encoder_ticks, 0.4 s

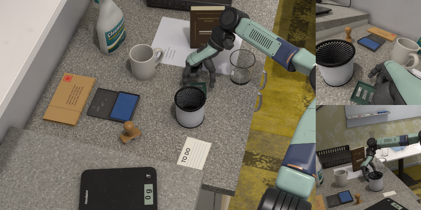R joints -73 -73 -107 67 -23 79 -52, 277 -490 858, -7 43 -90, 99 15 0, 46, tips 15 5 125, 15 89 125, 6 44 74, -10 40 66, -22 39 59. Camera 183 578 2203, 13 -58 -80, -99 -15 -5
1221,1219,829,2812,1790,2951,1457,46,15,5,125,15,89,125,6,44,74,-10,40,66,-22,39,59

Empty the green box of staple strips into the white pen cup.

1218,1208,825,2811,1784,2948,1448,46,15,5,125,15,89,125,6,44,74,-10,40,66,-21,39,60
